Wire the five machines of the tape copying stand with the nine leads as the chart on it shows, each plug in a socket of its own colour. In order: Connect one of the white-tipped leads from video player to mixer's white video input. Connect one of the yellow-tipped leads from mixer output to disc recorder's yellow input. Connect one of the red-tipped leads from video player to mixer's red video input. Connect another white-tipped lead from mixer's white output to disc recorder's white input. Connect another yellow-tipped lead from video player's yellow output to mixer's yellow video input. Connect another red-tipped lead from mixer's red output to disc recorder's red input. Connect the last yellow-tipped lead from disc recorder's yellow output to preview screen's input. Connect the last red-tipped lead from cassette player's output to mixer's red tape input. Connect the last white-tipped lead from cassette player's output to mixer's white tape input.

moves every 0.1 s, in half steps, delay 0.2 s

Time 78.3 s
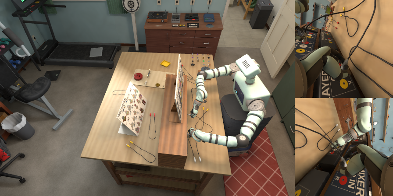C549 R576811466453588507485500401001t516532590i515552591m505538552e621781556 L570840436465593505484500401002t515472590i516452591m505462552e653785391

hold
hold
R503498503 L501500501
R500498503499498501500 L499500504
R499500504 L499500504497500500500
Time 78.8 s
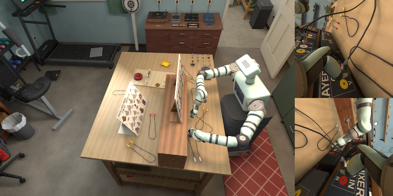C549 R575811466453588507486500401001t516532590i515552591m505538552e621781556 L570840436465593506484500401002t515472590i516452591m505462552e654786391

R500500506 L497500503
R501498504 L497498503
R500498503 L500498506
hold
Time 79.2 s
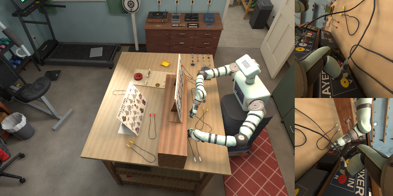C549 R574811466453588506487500401001t516532590i515552591m505538552e621781557 L568841436465594505484499401002t515472590i516452591m505462552e652786392

L504500507t500495498i501506497
Lt500494497i501507496
Rt499504498 Lt500492497
Rt499506497i500495498 Li501508495
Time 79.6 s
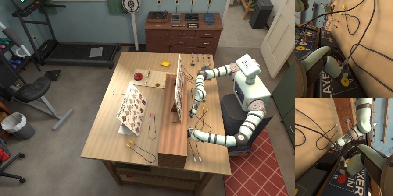C549 R573811466452588506487500401001t516532590i515552591m505538552e621781556 L568841436465593505484499401002t515472590i516452591m505462552e651786393

Ri501494498 Lt501491496i502509494
Rt500509495i501491496m500500501 Lt501488495i502512493
R500502506t501515491i503486492 L501500507t502482490i504517488m500500501
R497500506t502519487i504482488 L500500508t501484492i501514491
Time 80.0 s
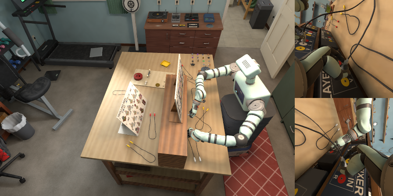C549 R573811466452588506487500401001t515532590i515552591m505538552e621781556 L568841436465593505484499401002t515472590i516452591m505462552e651786393

R496500507 L498498510t501483491i501515490
R493502507t502520487 L496498510t502482489i503517487
R496502507 L496500510501502501500t502480488i504518486m500500499
R494502508 L497498511
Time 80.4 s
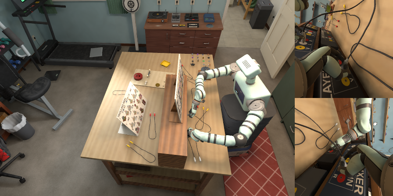C549 R572811466452588506487499401000t516532590i515552591m505538553e621781556 L567841436465594505484499401001t515471590i516452591m505462553e650786394

R491504508 L497500511
R490506510 L494500511
R487506510 L493498513
R487504510 L493498515500504500500
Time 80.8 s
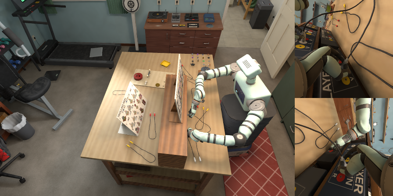C549 R572811466452588506487499401000t517532591i515552591m505538553e621782556 L566841436464593505484500401001t516470590i515452591m505462552e649787395

R487504510 L493498515t501482490i505519485
R487504510 L496498516
R489504511 Lt501482489i504519487
L497498517
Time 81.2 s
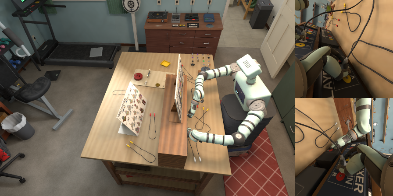C549 R570811466452588506487499401000t519533590i515552591m505538553e621782556 L564841436465593506484500401000t517470589i515452591m505462552e648787396

hold
L498500516
hold
hold
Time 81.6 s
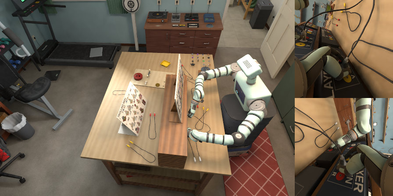C549 R570811467452588506487499401000t519533590i515552591m505538553e621782556 L564841436465593505484500401000t518470589i516452591m505462552e647788397

hold
R499506504500500500500
hold
L500500517
hold
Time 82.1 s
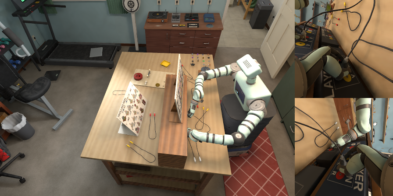C549 R570811467452588505488499401000t519533590i515553591m505538553e621782556 L564841436464593505484499401000t518469588i516451592m505462553e647788397

R499506501
hold
hold
hold
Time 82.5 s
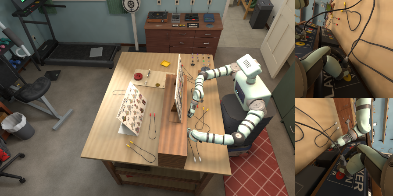C549 R570811467452587505488499401000t519533590i515553591m505538553e621782555 L564841436464593505485499401000t518469588i516451592m505462553e647788397

R499504504t500517488i504482489m500500499 Lt499484491i503519487
R497504506t500509495i502491496 L501500516501502499500t499492496i501510495
R497504508501502499500t500499500i500499500m500500501 Lt500501500i500501500
R499504507i500501500m500500501 L504500516i501500500
R503504506t499498500i499501500 L508500514t500502500i501500499
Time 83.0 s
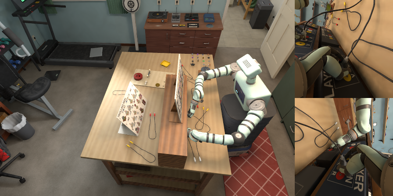C549 R570811467452588505488499401000t519533590i515553591m505538553e621782555 L564841436464593505485499401000t518469588i516450592m505462553e648788397

R511500503t500498500i500502500 L513498513t500502500i500499499
R518494502t500497500i500503500 L517492511t500504500i500498499
R523486500 L521484507500502500500t498505501i499496499m500500503
R527476502t499495500i500501500m500500502 L528476503500500500500m500502507
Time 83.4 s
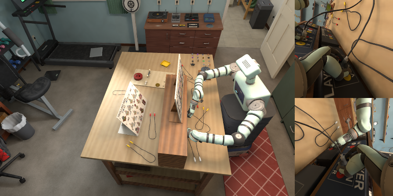C549 R569811467452588506487500401002t519531590i515555591m505538553e621782556 L564841436464593505485499401003t518471588i516448592m505462553e648787396

R535470505t498495500i500499500m500499505 L537470500t497503502i499499500m500500506
R542468509t497496500m500500505 L542466495m500500505
R545470520500500500500t497497500m500500505 L545460483m500500504
R548472534501500501500m500500504 L546456472
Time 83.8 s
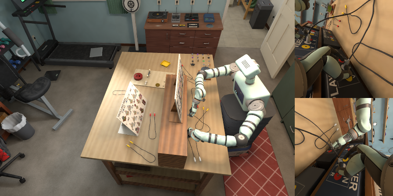C549 R574807467452588506487500401008t518526590i515557591m505537556e621779557 L568837434464593504486499401009t516475589i515444591m505464558e652784391

R545478551501498504500 L541448462t499500500
R539484568500496506500m500500502 L533438456
R530492585501496507500 L529434469501498501500e494482506
R524496596503494509500m500500501 L530436490501496507500e493484504
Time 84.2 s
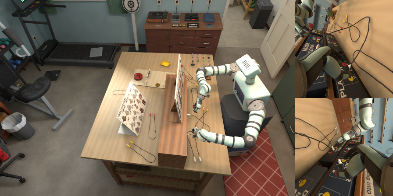C549 R583801474450586506487499401010t515524590i515556591m505537561e620776566 L576826428464593505484499401010t515476590i515445592m505464562e661778385

R523498601503494509500 L534446520503494511500e499490501
R522498599503494509500 L536456548504492516500e499494501
R522498599503494509500 L539464568503492520500
R520498601503494509500 L542470580503490523500
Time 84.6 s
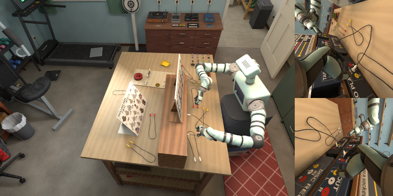C549 R588799494444583504492499400010t515524590i515556591m505537562e623777587 L582813426460591505487499401010t514476590i515445592m505464562e670770381

R520500601503494509500 L543470587503490523500
R520498601501494510500 L542470588503490523500
R520498601501494510500 L543472587503490523500
R520498598500494508500 L542472582503490520500
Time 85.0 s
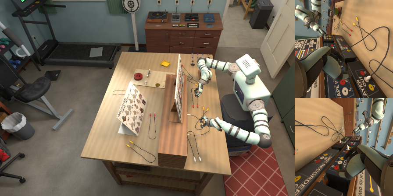C549 R592798516437578502497500400010t515524590i515556591m505537562e633778609 L590805442445584502495499400010t514476590i515445592m505464562e677765379

R519498588500496508500 L536474571503492517500
R515498575501496507500 L528482557501494516500
R511498554500496506500 L518490536
R507498533 L511496517501498504500
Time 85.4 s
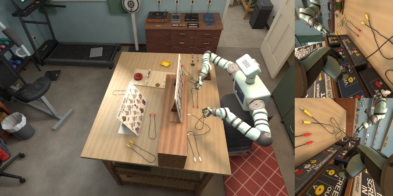C549 R596798536432573499501500400010t515524590i515556591m505537562e652776628 L598799460433574498503500400010t514476590i515445592m505464562e676762380

R504500516 L507498507
R503500506
hold
hold
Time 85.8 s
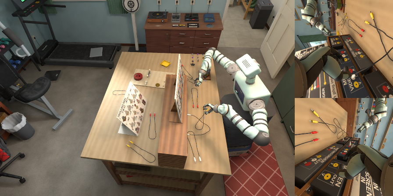C549 R597798544430571497504500400010t515524590i515556591m505537562e662772634 L600797465430571497505500400010t514476590i515445592m505464562e674762381

hold
B494504496
B484512490
B475520484
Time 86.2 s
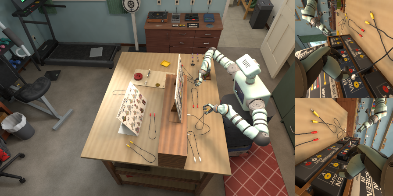C549 R597798545430572498503500400010t515524590i515556591m505537562e662772634 L600797465430571497504500400010t514476590i515445592m505464562e674762381

B466527478
B459532474
R500502492501500501500 B452535474
B449537472
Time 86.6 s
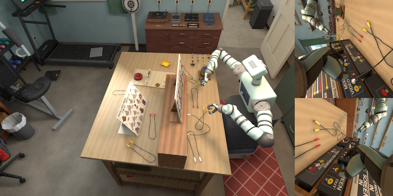C549 R612797544430571502497499400010t515524590i515556591m505537562e679772629 L611796465429571501498500400010t514476590i515445592m505464562e678762375

B451538468
L483514503 B456535470
R481520521 B464529475
B473522481
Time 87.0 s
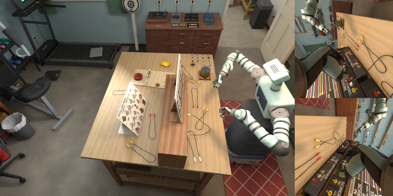C549 R639795533429570509489501401010t515524590i515556591m505537562e707775615 L631796454430570508490501401010t514476590i515445592m505464562e686764365

B482515487
B492507494
hold
hold
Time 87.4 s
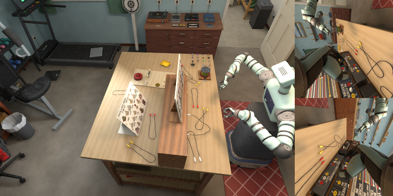C549 R650797533431571512483500401010t515524590i515556591m505537562e728776607 L638797454431571511484500401010t514476590i515445592m505464562e689765359

hold
R506498500
hold
hold
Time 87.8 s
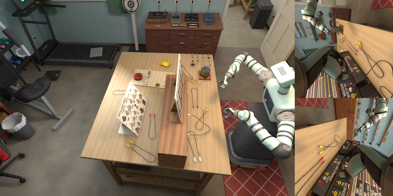C549 R649798533431571512483500401010t515524590i515556591m505537562e728776606 L637797454431571511484500401010t514476590i515445592m505464562e689765358

hold
hold
hold
R500504497500504500500 L503508497500496500500
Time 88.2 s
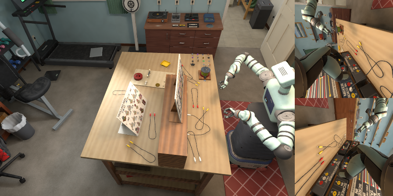C549 R650797532431571512483500401010t515524590i515556591m505537562e728775606 L638797454431571511485500401010t514476590i515445592m505464562e689765358

R496508493500510500500 L500516492499490499500
R490514487500518497500 L497530486500484497500
R485520484500524497500 L495544480500478494500
R479522479500530497500 L492554477500472494500
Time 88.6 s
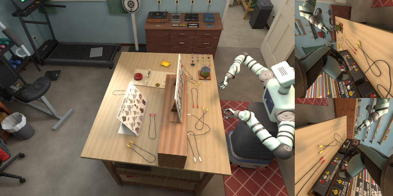C549 R649799532432571516478500402010t515524590i515556591m505537562e727776606 L637799452431572507490500401010t514476590i515445592m505464562e689765358

R478524477497534497500 L490560473500468494500
R478526477497536497500 L492560472499468493500
R478526477499536499500 L495554477500470494500
R476524476499534499500 L497540483501476496500
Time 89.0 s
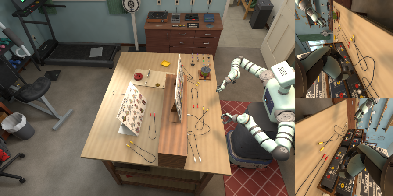C549 R644804528439574530456500410010t515524590i515556591m505537562e715781601 L635811447435575493512500401010t514476590i515445592m505464562e689770358

R476526476497534497500 L499528487500484497500
R478526477497536497500 L499516493499492499500
R478526477499536499500 L500506497500496500500
R478526477499536499500
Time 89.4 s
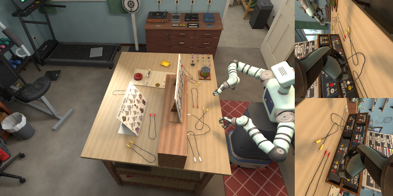C549 R638809523451576543433500426010t515524590i515556591m505537562e702786591 L634819443439577483527500404010t514476590i515445592m505464562e687775358

R478526477497536497500
R478526477497534497500
R478526477499534499500
R478526477497534500500
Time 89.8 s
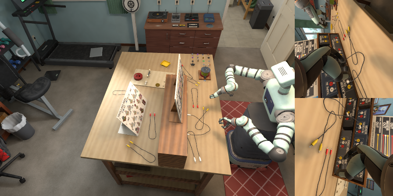C549 R633815518467577554415500447010t515524590i515556591m505537562e691788579 L634820442439577482528500404010t514476590i515445592m505464562e687775358

R478526477496536499500
R479526479496536499500
R478526480497534500500
R476526479496534501500
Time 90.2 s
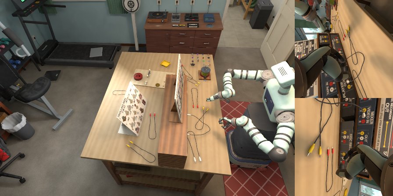C549 R628820513483579559404501472010t515524590i515556591m505537562e684791566 L634820442439577482528500404010t514476590i515445592m505464562e687775358

R478528480496534501500
R480528480496532501500
R483532483496528501500
R487542487497520500500
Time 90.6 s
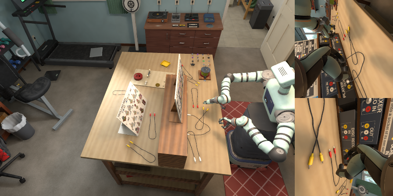C549 R623826508499581559400500499010t515524590i515556591m505537562e679793552 L634820442439577482528500404010t514476590i515445592m505464562e687775358

R493550493497514500500
R496552499
R500548500499502501500
R504538501
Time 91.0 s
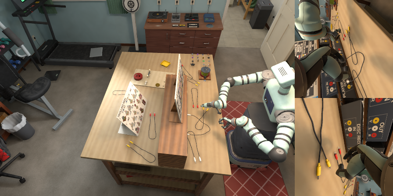C549 R620836506508582557401500514010t515524590i515556591m505537562e679796542 L634820442439577482528500404010t514476590i515445592m505464562e687775358

R504524501
hold
R503504503
hold
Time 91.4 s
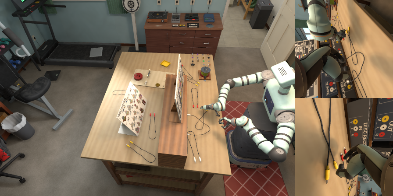C549 R620842506508582557401500514010t515524590i515556591m505537562e679800541 L634820442439577482528500404010t514476590i515445592m505464562e687775358

hold
hold
R501506499
R501514499
R500524497
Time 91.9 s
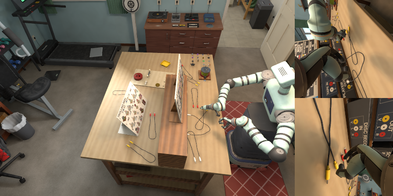C549 R620843506508582557401500514010t515524590i515556591m505537562e680800541 L634820442439577482528500404010t514476590i515445592m505464562e687775358

R500530497500498500500
R503530503
R504524510
R505516517
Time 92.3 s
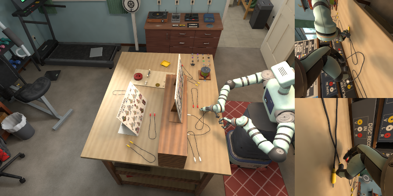C549 R619848505508582557401500513010t515524590i515556591m505537562e680802539 L634820442439577482528500404010t514476590i515445592m505464562e687775358

R505508523
R505504526t499500501e498492521
R504506524
R504506518
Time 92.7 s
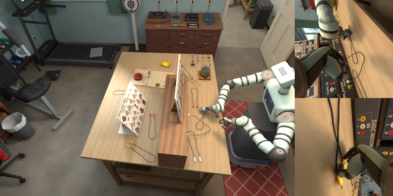C549 R620851509507582557401500513010t515524590i515556591m505537562e681804542 L634820442439577482528500404010t514476590i515445592m505464562e687775358

R504504513
Rt501499501
hold
Rt502499500
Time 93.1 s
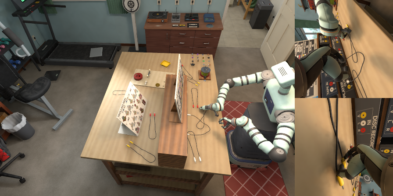C549 R620851511508582557401500513010t513524590i515556591m505537562e681803545 L634820442439577482528500404010t514476590i515445592m505464562e687775358

hold
Rt502502500i500498500
Rt501505500i500495500
hold
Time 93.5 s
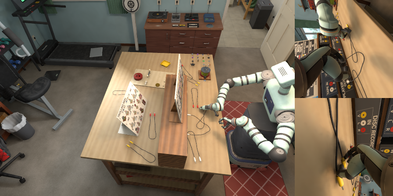C549 R620851511508582557401500513010t514523590i515556591m505537562e681803546 L634820442439577482528500404010t514476590i515445592m505464562e687775358

Ri500495500
Ri501495500
hold
Rt501499499i500499499
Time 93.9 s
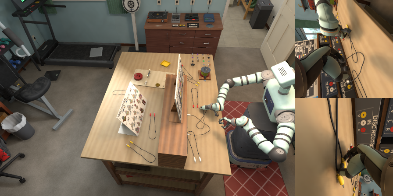C549 R620851512508582557401500513004t514527591i515551591m505537562e681803546 L634820442439577482528500404010t514476590i515445592m505464562e687775358

R503504503t501503497i501496497m500500498
Rt501508496i501493496m500500497
hold
Rt501509497i501492497m500500497
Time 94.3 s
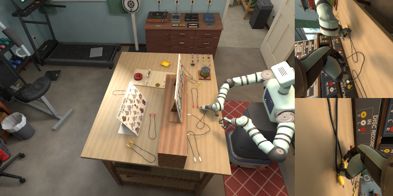C549 R620851512508582557401500513003t514527589i516549590m505537561e681803546 L634820442439577482528500404010t514476590i515445592m505464562e687775358

hold
Rt502509496i502491496m500500497
Rt502510496
hold
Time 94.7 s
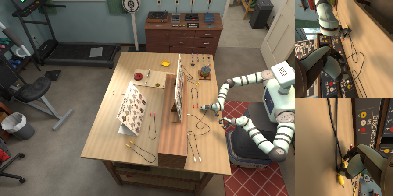C549 R620851512508582557401500513002t514528590i515549591m505537558e681803546 L634820442439577482528500404010t514476590i515445592m505464562e687775358

Rm500500498
hold
hold
R503500500m500500498
